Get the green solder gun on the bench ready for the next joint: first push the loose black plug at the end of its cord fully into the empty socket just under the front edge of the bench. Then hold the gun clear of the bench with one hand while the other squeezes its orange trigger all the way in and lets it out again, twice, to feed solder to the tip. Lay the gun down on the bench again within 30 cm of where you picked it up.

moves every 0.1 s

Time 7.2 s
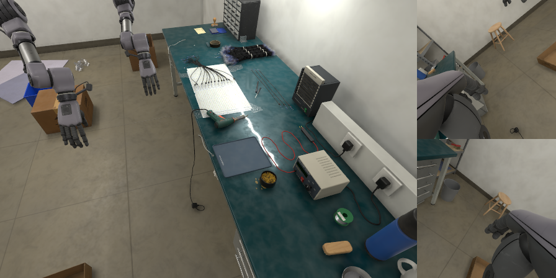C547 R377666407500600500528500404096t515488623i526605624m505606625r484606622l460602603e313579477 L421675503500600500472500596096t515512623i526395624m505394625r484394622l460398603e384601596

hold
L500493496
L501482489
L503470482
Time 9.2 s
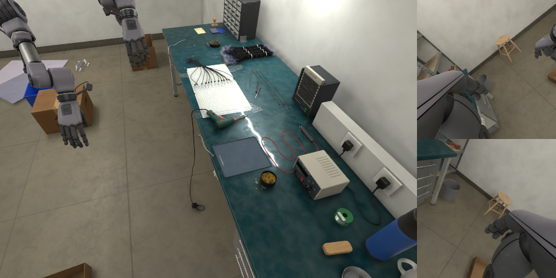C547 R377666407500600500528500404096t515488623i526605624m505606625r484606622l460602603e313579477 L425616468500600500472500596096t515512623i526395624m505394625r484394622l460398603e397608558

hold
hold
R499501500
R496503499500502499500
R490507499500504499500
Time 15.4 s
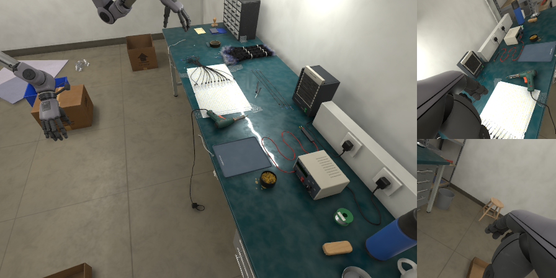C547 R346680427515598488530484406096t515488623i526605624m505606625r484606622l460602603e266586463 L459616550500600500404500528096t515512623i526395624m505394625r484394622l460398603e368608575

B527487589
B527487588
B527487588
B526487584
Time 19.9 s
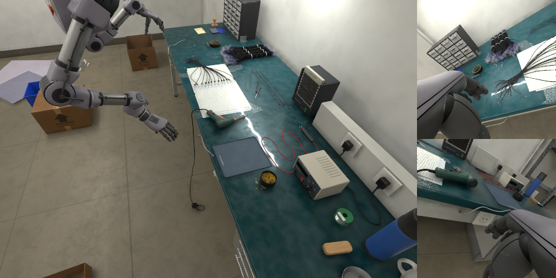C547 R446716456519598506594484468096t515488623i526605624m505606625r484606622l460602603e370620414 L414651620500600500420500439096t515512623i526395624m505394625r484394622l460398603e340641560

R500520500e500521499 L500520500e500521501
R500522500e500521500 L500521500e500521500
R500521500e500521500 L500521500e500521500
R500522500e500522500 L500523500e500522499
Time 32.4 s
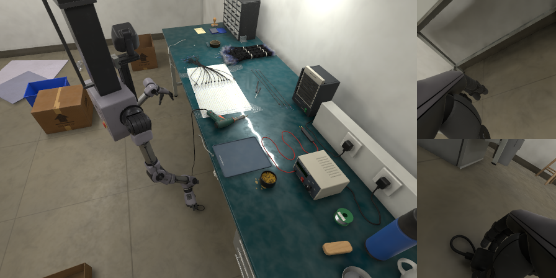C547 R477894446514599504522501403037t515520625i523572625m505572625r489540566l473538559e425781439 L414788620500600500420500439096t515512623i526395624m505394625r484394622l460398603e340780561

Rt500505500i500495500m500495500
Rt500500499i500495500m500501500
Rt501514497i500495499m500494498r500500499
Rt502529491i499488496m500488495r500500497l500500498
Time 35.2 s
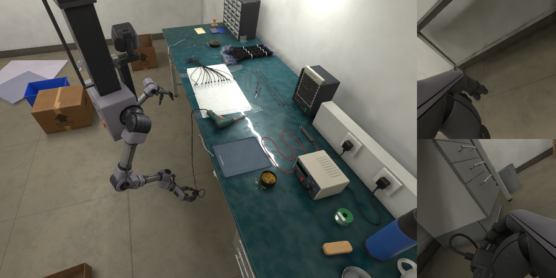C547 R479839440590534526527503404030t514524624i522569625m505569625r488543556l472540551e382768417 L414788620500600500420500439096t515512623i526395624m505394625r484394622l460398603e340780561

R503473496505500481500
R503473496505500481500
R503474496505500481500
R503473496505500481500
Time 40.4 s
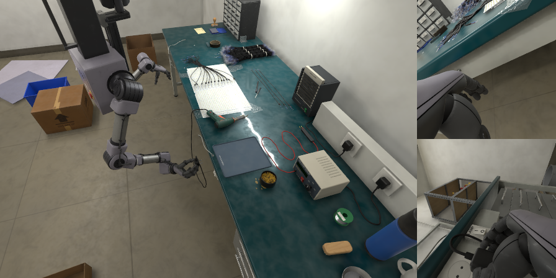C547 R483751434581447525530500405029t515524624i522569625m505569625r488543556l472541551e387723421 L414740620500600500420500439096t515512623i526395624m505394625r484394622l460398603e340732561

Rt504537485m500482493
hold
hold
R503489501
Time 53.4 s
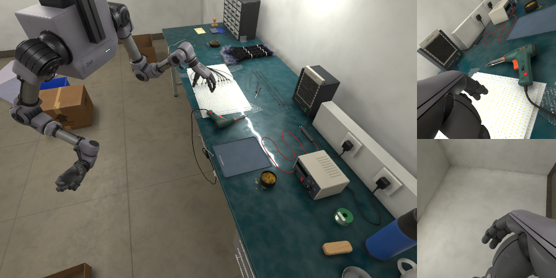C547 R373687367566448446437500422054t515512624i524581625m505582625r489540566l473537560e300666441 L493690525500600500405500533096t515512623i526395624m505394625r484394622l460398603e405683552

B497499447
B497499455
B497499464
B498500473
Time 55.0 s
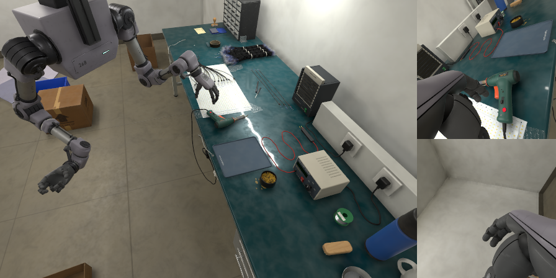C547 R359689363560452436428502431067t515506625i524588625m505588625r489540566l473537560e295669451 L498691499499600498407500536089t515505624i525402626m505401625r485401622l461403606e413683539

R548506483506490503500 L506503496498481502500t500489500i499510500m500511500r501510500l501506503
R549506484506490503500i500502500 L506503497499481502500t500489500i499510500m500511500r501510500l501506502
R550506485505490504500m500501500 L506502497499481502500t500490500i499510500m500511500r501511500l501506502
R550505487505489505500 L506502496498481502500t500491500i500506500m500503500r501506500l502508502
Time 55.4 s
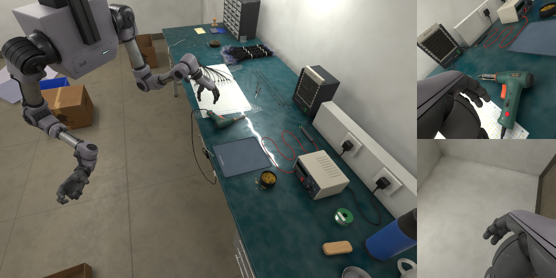C547 R380692357571459442438505421074t515502625i525591625m505591625r489540566l473537560e304675446 L500692497496600494400497509063t515493625i524415626m505414625r486414622l463411609e412684528

R551504488505488505500 L507502496498481502500t500499500i500499500m500501500r500501500l501505501
R550504490504488505500 L506503496498481502500t500499500i500501500m500502500r500501500l501504501
R546503492503489505500 L506503496498481501500t500492500i500505500
R542503494503490504500 L506503496498481502500t501479497i499513499m500506499l500501500
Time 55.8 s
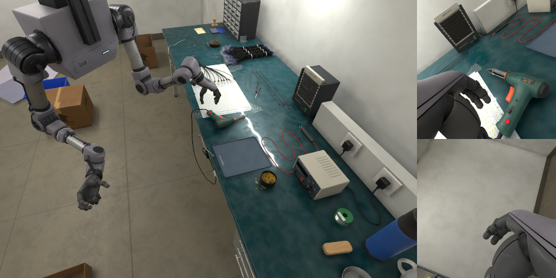C547 R401693353581466452451506413075t515502625i525591625m505592625r489540566l473537560e313680442 L503693495496599490402494481055t515487625i524418626m505416625r486416622l464416610e413683519

R537502496503491504500 L506502496498480502500t500501500i500501500m500501500
R533502497502492504500 L507502497499481502500t500507500r500501500l500501500
R526502498501493503500 L506502496499482502500
R519501498501494502500 L505503497499484502500
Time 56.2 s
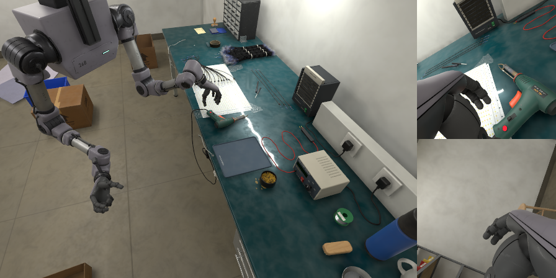C547 R414694353587471460460506408075t515502625i525591625m505592625r489540566l473537560e320682439 L505694494496599486411490455057t515489624i524418626m505417625r486416622l464417610e416681513

R510501499 L504502497498486501500i500499500
R504500500 L503502498498488501500
L503501498499490501500l500499500
L503501499500492501500
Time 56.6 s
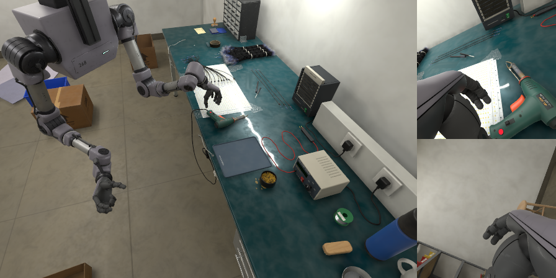C547 R416694353588472462462506408075t515502625i525591625m505592625r489540566l473537560e322682438 L507695493497599484420488442058t515489624i524417626m505417625r486417622l464416610e418680510

hold
hold
hold
L499513498500501500500t500499500i500501500m500501500r500501500
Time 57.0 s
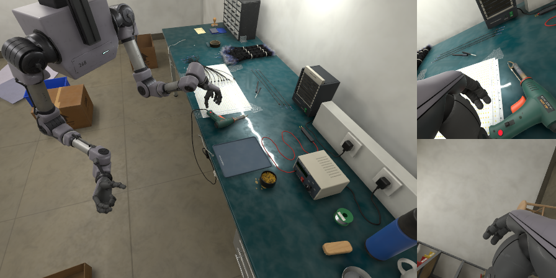C547 R416694353588472462462506408075t515502625i525591625m505592625r489540566l473537560e322682438 L507695492498599484421488440058t515489624i524417626m505417625r486417622l464416610e419680509

L498526495499502500500t500495500i500502500l500502500
L497532494t500499500i500501500l500500499
L498529495l500501500
R500500500 L500523496
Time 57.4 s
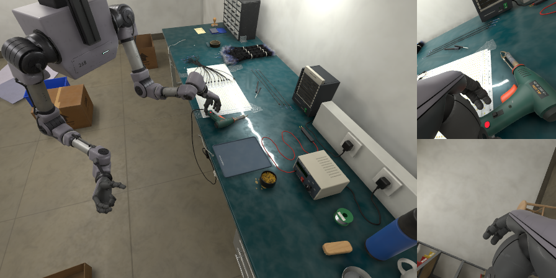C547 R416694352588472462462506408075t515502625i525591625m505592625r489540566l473537560e321682438 L506707490497599483420487441055t515488624i524418626m505418625r486417622l464417609e415681510

L500516497l500501500
L500509499
hold
hold
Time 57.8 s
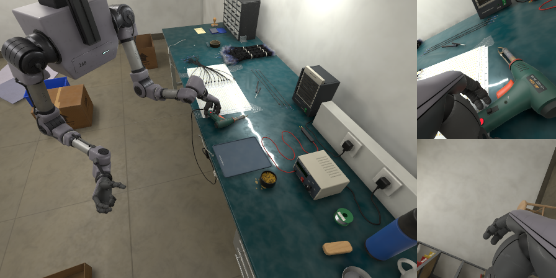C547 R416694352588472462462506408075t515502625i525591625m505592625r489540566l473537560e321682438 L506711490497599483420487441055t515488624i524418626m505418625r486417622l465418609e413681511

L500500500
Lt500498500i500502500m500502500r500502500l500502500
Lt500495500i500505500m500505500r500505500l501505500
Lm500505500l501505500
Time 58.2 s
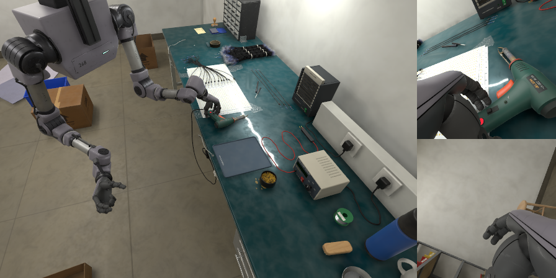C547 R416694352588472462462506408075t515502625i525591625m505592625r489540566l473537560e321682438 L506711490497599483420488441050t515485624i523421626m505421625r486420622l465421609e413681511

Lt500495500i500505500m500505500r500505500l501505500
Lt500496500i499505500m500505500r500505500l501505500
Lt500496500i499505500m500505500r500505500l501505500
Lt500496500i499506500m500505500r500505500l501505500
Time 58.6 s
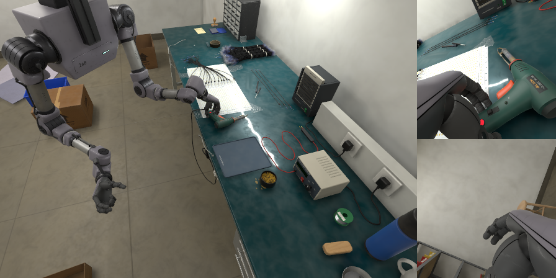C547 R416694352588472462462506408075t515502625i525591625m505592625r489540566l473537560e321682438 L506711490497599483420488441040t515481624i523426626m505426625r487426622l466426609e413681511

Lt500496500i499506500m500505500r500505500l501505500
Lt500496500i499506500m500505500r500505500l501505500
Lt500499500i500500499m500505500r500505500l501505500
Lt500494499i500505499m500502499r501506500l501505500
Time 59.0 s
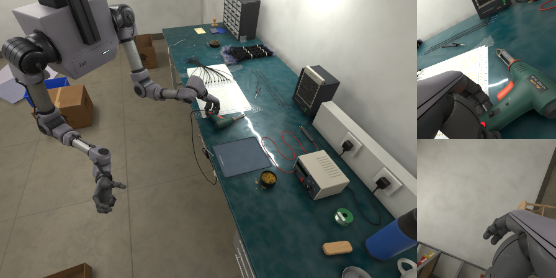C547 R416694352588472462462506408075t515502625i525591625m505592625r489540566l473537560e321682438 L506711490497599483420488441034t515480625i523430625m505431626r487432622l468433609e413681511

Lt501479495i499512497m500504498
Lt503465488i498519495m500507497r500505499
Lt504461485i498520493m500509496r500506498
Li498521493m500510497r501507498l500501500
Ll500502500
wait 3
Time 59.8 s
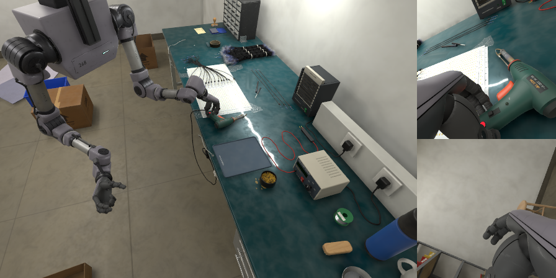C547 R416694352588472462462506408075t515502625i525591625m505592625r489540566l473537560e321682438 L506711490497598483420487441030t515477624i522432625m505432625r487432622l469437609e413681511

R513498500500497501500 L501485500497501499500
R528497500500493502500 L501471500494503499500
R542495500500489503500 L503462497489505499500
R549493500500487504500 L504464492486507499500
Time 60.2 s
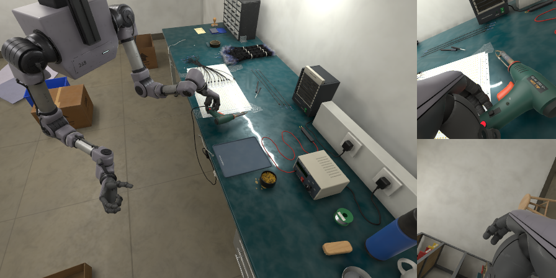C547 R425693353592474470470505405075t515502625i525591625m505592625r489540566l473537560e327684436 L506701489497597475418484446030t516477624i522431626m505432625r487433622l469438609e415681512

R552492502500486504500 L505474485483508498500
R552493504500485504500 L507488480482508498500
R552494507499484505500 L507494478482507498500
R552494509499484505500 L507496478482507498500
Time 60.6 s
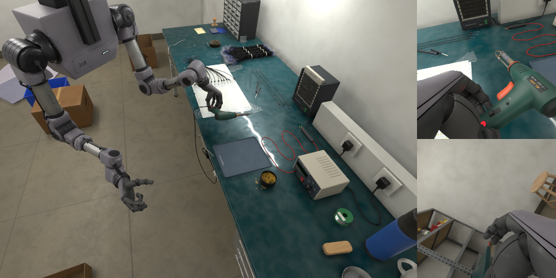C547 R448690355597479490491504401075t515502625i525591625m505592625r489540566l473537560e339685431 L509694481495588453412474460030t516476624i522431626m505432625r487433622l469438609e419681517

R551495510499484505500 L508496478482508498500
R551495512499484505500 L508496478482508498500
R552495515498483505500 L508496477481508498500
R550495517498482505500 L508497477482507498500
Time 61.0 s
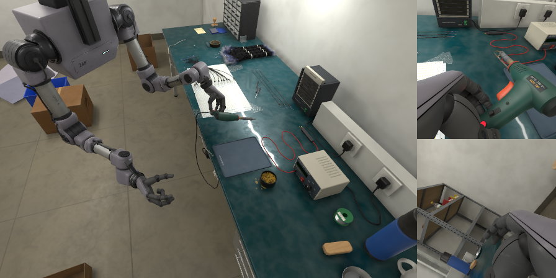C547 R469688361598485512513502401075t515502625i525591625m505592625r489540566l473537560e353684426 L512692470491574433408469478030t516476624i522431626m505432625r487433622l469438609e422682523

R548495519497481505500 L507497477482508498500
R547495521497481505500 L507497476481508498500
R545494523498481504500 L508497477481508498500
R543493525498481504500 L509497477481507498500
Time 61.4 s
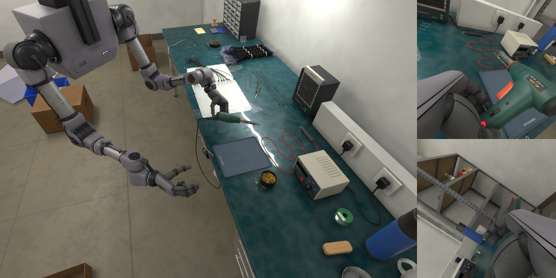C547 R488685371592492538539500408075t515502625i525591625m505592625r489540566l473537560e367680419 L514690460483555418405468497030t516476624i522431626m505432625r487433622l469438609e425681527

R538493526498482504500 L509497477482507498500
R536492528498481503500 L508498475482507498500
R533491530498481503500 L509498476481508498500
R530490530498481503500 L509497476482507498500
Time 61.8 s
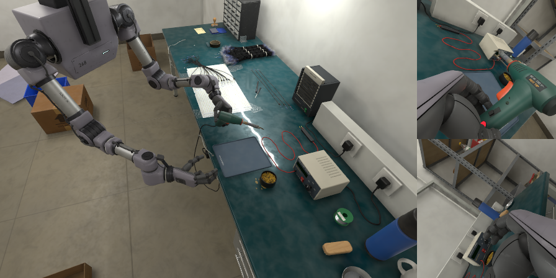C547 R503682384579496561561500421075t515502625i525591625m505592625r489540566l473537560e381674415 L517688449474533409405472516030t516477624i522431626m505432625r487433622l469438609e430679528

R526490532498481502500 L509497477482507498500
R523489532499482501500 L508498476482507499500t502463486i498522493
R519489531499483501500 L508498477483507499500
R516490529499484501500 L508497479485506498500
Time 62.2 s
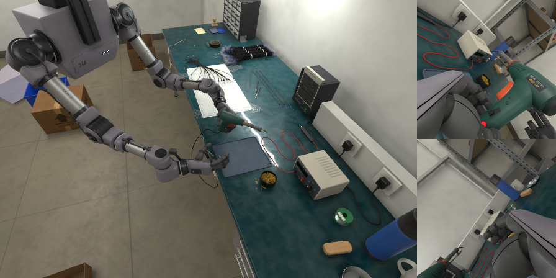C547 R512678398561499579579500439075t515502625i525591625m505592625r489540566l473537560e393666413 L520686439465511407408479532030t516477624i522431626m505432625r487433622l469438609e438675525

R512491525499486501500 L507498482487505498500
R508491521499488501500 L506499484489504499500
R505493517500491501500 L505500487491504499500
R504494514500493500500 L504499490493503499500
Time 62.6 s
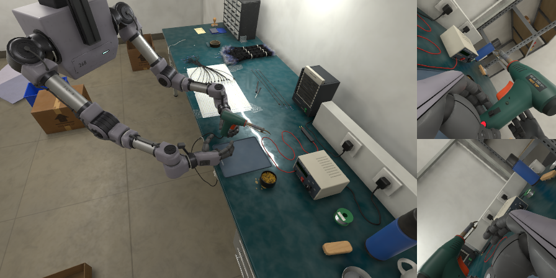C547 R515675407547500588588500453075t515502625i525591625m505592625r489540566l473537560e400659412 L522685433459498409410487541030t516477624i522431626m505432625r487433622l469438609e446670520

R502497508500496500500 L503499495
L500500498499500500500
L499500499
hold
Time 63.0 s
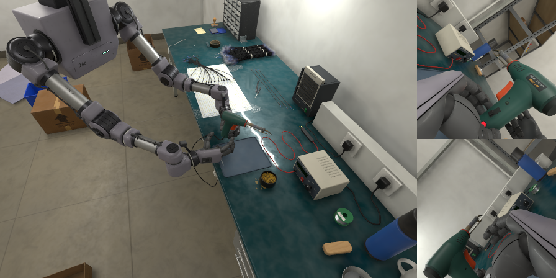C547 R516673410543500590590500457075t515502625i525591625m505592625r489540566l473537560e401658412 L522684431457494410410489543030t516477624i522431626m505432625r487433622l469438609e448668519

hold
hold
R501500499 L501499500
hold
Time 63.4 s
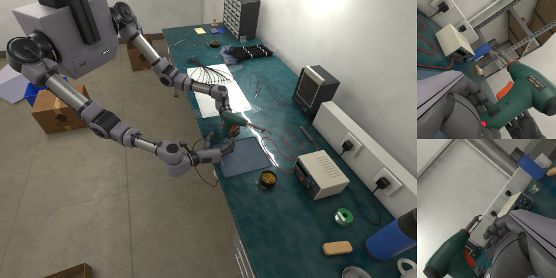C547 R516674410543500590590500457075t515502625i525591625m505592625r489540566l473537560e401658411 L523684431458494410410489543030t516477624i522431626m505432625r487433622l469438609e448668518

R502500499
R501500500 Lt501463486r500507497
hold
hold
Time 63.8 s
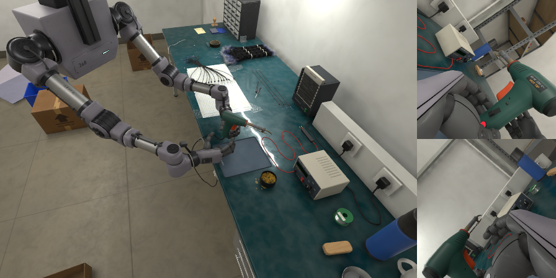C547 R516674409543500590590500457075t515502625i525591625m505592625r489540566l473537560e402657411 L523684431458494410410489543030t515477624i522431626m505432625r487433622l469438609e448668518

R505500510502499502500 Lr500506498
R511501520503499504500t501505500i500497500m500497500l500500499
R514500526504499504500t501500500i500499500m500499500l500501500
R514500527503499503500t500502500i500498500m500498500l500501500
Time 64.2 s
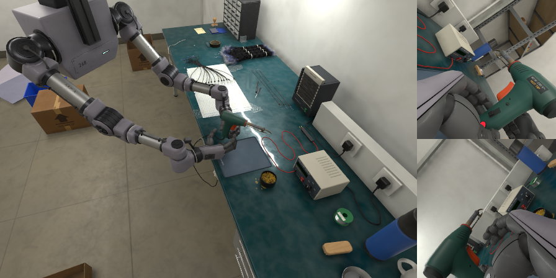C547 R519674415542499591591505458071t515504625i524590625m505590625r489540566l473537559e404656415 L523684431458494410410489543030t515477624i522431626m505432625r487433621l469438609e448668518

R512499524502499502500t500499500i500501500m500501500l500500501
R510500521
R508500517
R507499513
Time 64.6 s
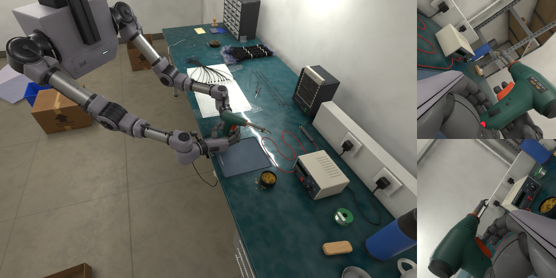C547 R524674425541497591591508459072t515503625i524590625m505591625r489540566l473538560e408653419 L523684431458494410410489543030t515477624i522431626m505432625r487433621l469438609e448668518

R504499507
hold
hold
hold
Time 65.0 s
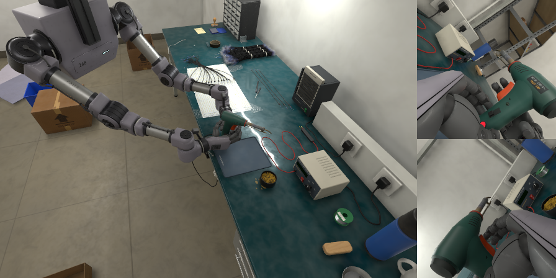C547 R525673427541497591591508459072t515503625i524590625m505591625r489540566l473538560e408653420 L523684431458494410410489543030t515477624i522431626m505432625r487433621l469438609e448668518

R500500500
Rt500501500i500498500m500498500
Rt500504500i500495500m500495500
hold
R500500500t500504500i500495500m500495500
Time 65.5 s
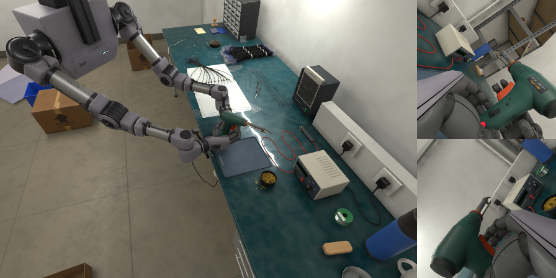C547 R525674427541497591591508459065t515506625i524586625m505587625r489540566l473538560e408653420 L523684431458494410410489543030t515477624i522431626m505432625r487433621l469438609e448668518

Rt500504500i500495500m500495500
Ri500495500m500495500
Rt500504500i500499500m500495500 Lt504463485r500506498
Rt500504500i500501500m500495500
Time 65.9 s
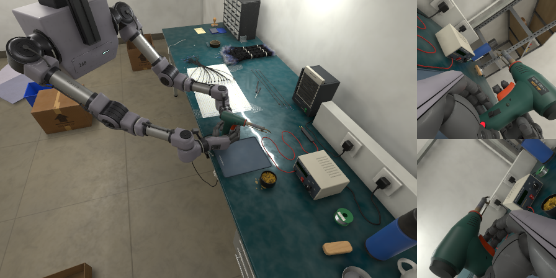C547 R525674427541497591591508459057t515510625i524583625m505581625r489540566l473538560e408653420 L523684431458494410410489543030t514477624i522432626m505432625r487432621l469438609e448668518

Rt500504500m500495500 L500499500499500500500
Rt500504500m500495500
Rt500504500m500498500
Rt500504500m500500499
Rt500502500i500498500m500498499
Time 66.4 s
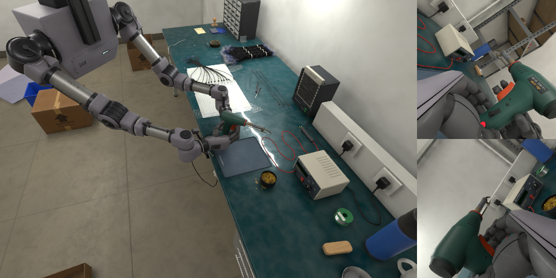C547 R525674427541497591591508459051t515515625i524584625m505578626r489540566l473538560e408653420 L523684431458493410410489543030t515477624i522432626m505432625r487433621l469438609e448668519

Rt500509499i500495500m500493499r500500498l500500498
Rt501516497i499491499m500489498r500500497
Rt501519496i499490499m500489497l500500497
Rt501520496i499490499m500489497r500500497
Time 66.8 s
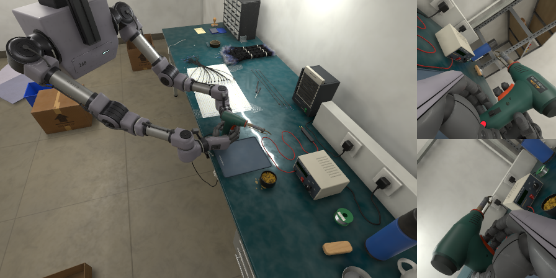C547 R524674427541497591591508459043t516518624i523579625m505573625r489540564l473538558e408653420 L523684431458493410410489543030t516476624i522431626m505432625r487433621l469438609e448668518

Rt501520496i499492499m500490498r500500497l500500498 Lr500504499
R499500499t500519496i500493499l500500498
Rr500500497l500500498
R499500500l500500498
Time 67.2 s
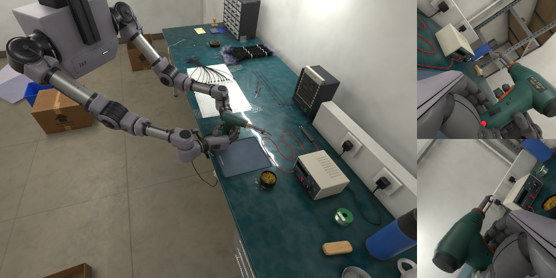C547 R524674427541497591591508459037t516521624i523576625m505571625r489540560l473538555e408653420 L523684431457493410410489543030t516476624i522431626m505432625r487433621l469438609e448668518

Rr500501497l500501498
hold
Rr500501498l500501498
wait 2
Rt500509499i500497500m500495499
Rt501500500i500499500m500499500r500500501l500500501
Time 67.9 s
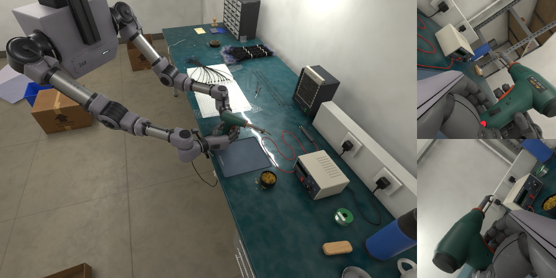C547 R524674428541497591591508459038t515521624i523576625m505571625r488541556l473539552e408654421 L523684431457493410410489543030t516476624i522431626m505432625r487432621l469438609e448668518

Rt500499500i500501500m500501500
hold
Rt500501500i500501500m500500499
Rt500501500m500500499
Rt500497500i500503500m500503500
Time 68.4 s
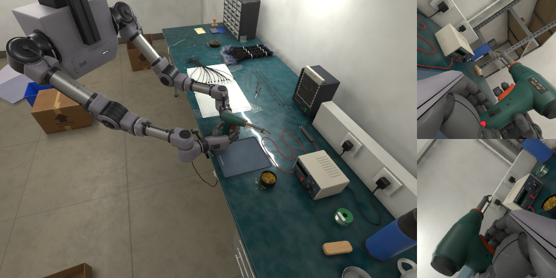C547 R524674427541497591591508459046t515517624i524580625m505575625r488541557l473539553e408654420 L523684431457493410410489543030t515476624i522431626m505432625r487432621l469438609e448668519

Rt500492500i501507500m500510500r500499504l500499503
Rt500487500i501511500m500515500r500499506l500499504
Rt500488500i501513500m500517499l500499505
Rt500493500i501508500m500508500r500500505
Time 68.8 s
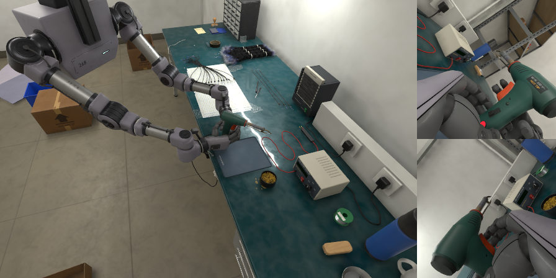C547 R524674427541497591591508459070t515506624i525592625m505590625r489540563l473538557e408654421 L523684431458493410410489543030t515476624i522431626m505432625r487432621l469438609e448668519

Ri500501500m500501500l500500502
Ri500496500m500497500l500500501
R501499500i500495500
hold
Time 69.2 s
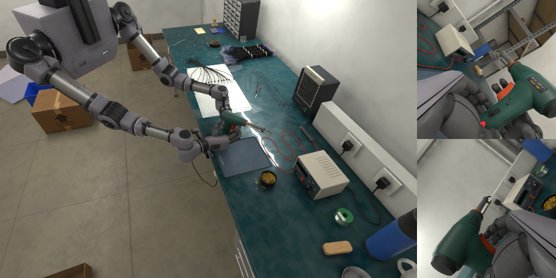C547 R524673427541497591591508459073t515503624i525591625m505591625r489540566l473538559e408654421 L523684431458493410410489543030t515476624i522431626m505432625r487432621l469438609e448668519

R501500499
R501500499
R501500499
hold
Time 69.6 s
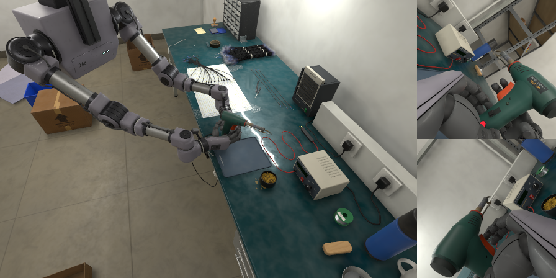C547 R524674427541497591591508459072t515503624i524590625m505591625r489540566l473538559e408653420 L523684431458493410410489543030t515476624i522431626m505432625r487432621l469438609e448668519

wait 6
Rt500503500i500496500m500496500
R499500500t500505500i499495500m500495500
Ri499495500m500495500
Rt500505500i499495500m500495500
Rt500504500i500495500m500495500
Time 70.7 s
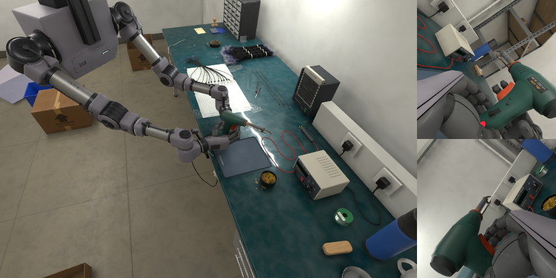C547 R524674427541497591591508459063t515507624i524586625m505586625r489540566l473538559e408653420 L523684431458493410410489543030t515476624i522431626m505432625r487432621l469438609e448668519

Rt500504500i500500501m500495500
Rt500504500i500501500m500495500
Rt500504500m500495500
Rt500504500i500502499m500495500
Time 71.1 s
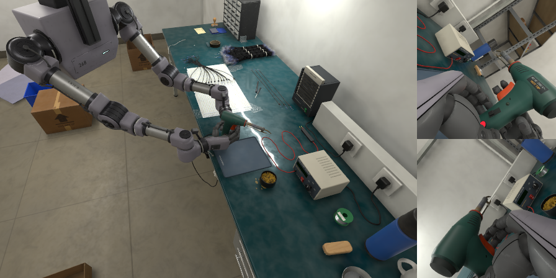C547 R524674427541497591591508459054t515513624i524586625m505579625r489540566l473538559e408653420 L523684431457493410410489543030t515476624i522431626m505432625r487432621l469438609e448668519

Rt500504500m500501500
Rt500504500i500501500m500501500
Rt500504500
hold
Ri500497500m500498499
Rt500509499i500494500m500494499r500500498l500500499
Rt501517497i499490500m500490498r500500497l500500497
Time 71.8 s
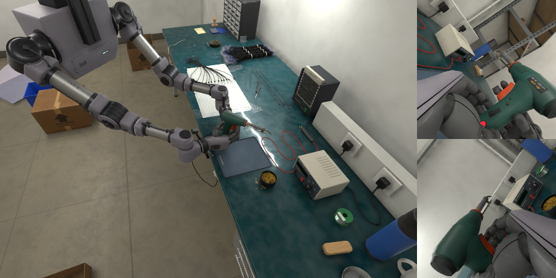C547 R524674427541497591591508459048t515518624i524584625m505579625r489541565l473538559e408653420 L523684431458493410410489543030t515476624i522431626m505432625r487432621l469438609e448668519

Rt501519496i499490500m500490498
Rt501520495i499490499m500490498r500500497
R500499500t501520495i499491499m500491498r500500497l500500498 L500500500
Rm500492498l500500498 Lt503464486i498524492m500511496r500504499
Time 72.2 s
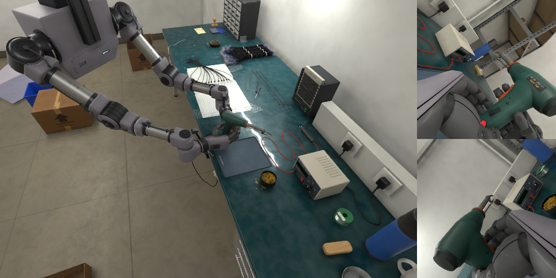C547 R524673428541497591591508459038t516523624i523579625m505573624r489541561l473538555e407654421 L523684431458493410410489543030t516476624i522430626m505431625r487432621l469438609e449668518

Rt500519496r500500497l500500498
R499500499l500501498
Rr500501497l500501498
Rl500501498
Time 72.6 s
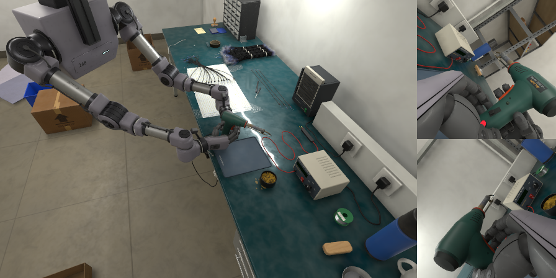C547 R524674428541497591591508459038t515523624i523579625m505573624r488541558l473539553e407654421 L523684431457493410410489543030t516476624i522431626m505431625r487432621l469438609e449668518

hold
Ri500492499m500492498r500501499l500501498
hold
Rt500509498i500496500m500496499l500501500
Rt500501500i500501500m500499500r500499501l500499501
R501500499t500499500m500501500
